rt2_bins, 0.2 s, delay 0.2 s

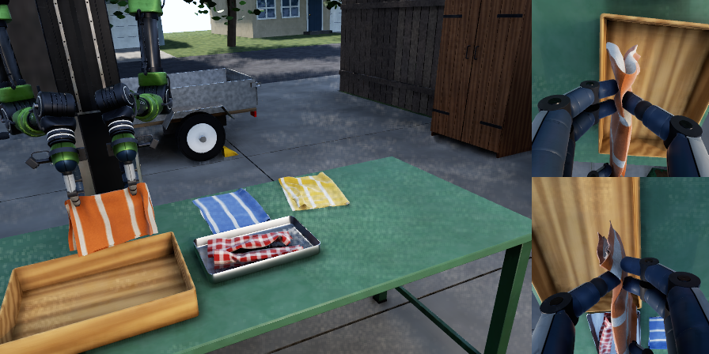R 512 -74 254, 0 0 -100, -100 0 0, 0, tips 0 -6 142, 12 9 145, -12 8 145. L 513 64 254, 0 0 -100, 100 -1 0, 0, tips 0 8 142, 12 -10 145, -12 -10 145. Base. Camera 1538 38 673, -86 34 -39, 38 92 -5

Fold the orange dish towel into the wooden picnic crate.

0 153 128 125 128 127 128 255 128 128 128 128 128 128 128 128 128 153 128 125 128 127 128 255 128 128 128 128 128 128 128 128 128 128 128 128
